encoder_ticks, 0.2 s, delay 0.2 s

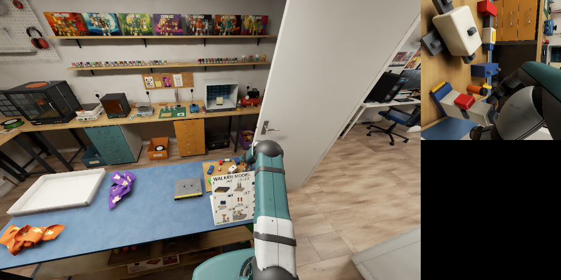R joints 18 61 83 -6 -60, 708 -239 904, 14 -60 -79, 88 44 -17, 24, tips 15 20 124, 15 74 126, 7 44 74. Torso joints 743. Base. Head -9 38. Camera 25 160 1708, 78 -12 -62, -15 -99 0
2258,2737,2994,1975,1363,24,15,20,124,15,74,126,7,44,74,743,0,0,2048,1948,2481

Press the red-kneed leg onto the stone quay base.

2258,2737,2994,1975,1363,13,16,26,124,15,63,126,7,44,74,743,0,0,2048,1948,2481
